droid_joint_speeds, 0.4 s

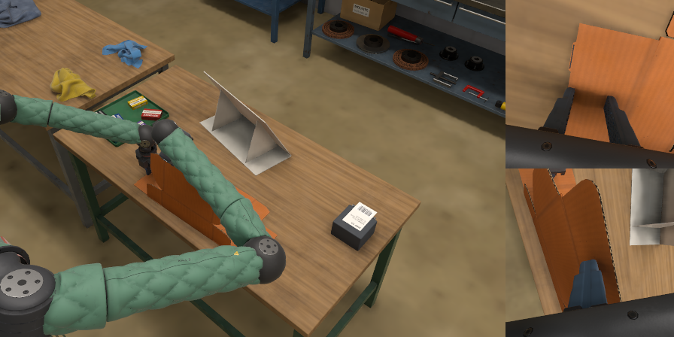R joints 73 32 -78 111 54 -81 -14, 778 9 1081, 43 16 -89, 90 -2 43, 0. L joints 71 41 -99 84 77 -68 46, 826 261 795, 0 0 -100, -2 -100 0, 40. Torso joints 800. Base. Camera -40 -903 2251, 56 42 -71, 61 -79 1

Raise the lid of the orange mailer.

[0.00, 0.06, 0.03, 0.43, 0.00, -0.23, 0.29, 1.00, 0.00, 0.00, 0.00, -0.01, 0.00, 0.00, 0.00, 0.64, 0.002, 0.000, 0.000, 0.000]
